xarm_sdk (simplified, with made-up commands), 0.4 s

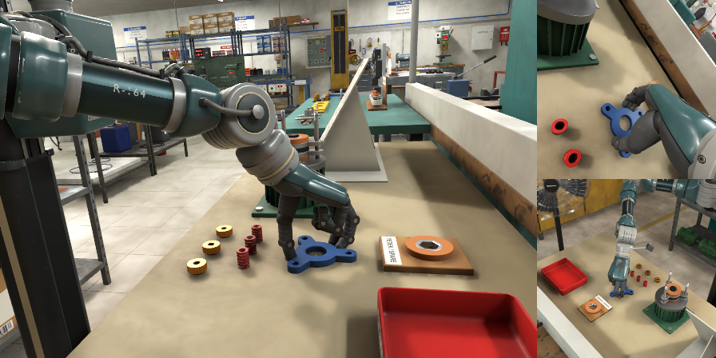R 510 -266 14, 0 0 -100, 91 42 0, 58, tips 15 10 124, 24 83 125, 5 82 125, -10 42 56, -22 42 51. Base. Camera 484 -772 264, -6 96 -28, 100 5 -7
arm.set_servo_cartesian([510.1, -266.3, 14.1, -179.9, -0.1, 114.7])
arm.set_gripper_position(512)
arm.move_thumb(15.4, 9.7, 124.4)
arm.move_index(24.4, 82.6, 125.0)
arm.move_middle(5.2, 82.4, 124.8)
arm.move_ring(-10.0, 42.2, 56.2)
arm.move_little(-22.1, 42.1, 51.1)
base.move(0.0, 0.0, 0.0)

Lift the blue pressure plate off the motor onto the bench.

arm.set_servo_cartesian([509.8, -267.3, 25.0, -179.3, -0.2, 114.7])
arm.set_gripper_position(652)
arm.move_thumb(15.3, 5.3, 124.3)
arm.move_index(23.4, 89.1, 125.0)
arm.move_middle(6.7, 98.0, 124.6)
arm.move_ring(-10.0, 40.2, 62.2)
arm.move_little(-21.8, 40.6, 56.9)
base.move(0.1, 0.0, 0.0)
